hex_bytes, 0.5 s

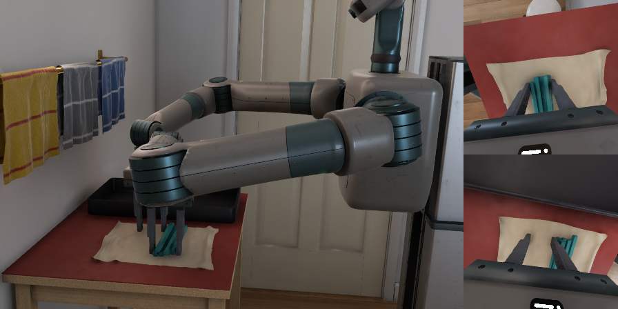R -201 525 1343, 5 100 0, 100 -5 -6, 55. L -145 526 1198, 0 100 0, -100 0 7, 54. Base. Camera 539, 1 23 97, 100 -3 0

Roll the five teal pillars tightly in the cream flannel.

80080080080080080091C7FF81880080080080097E800800800
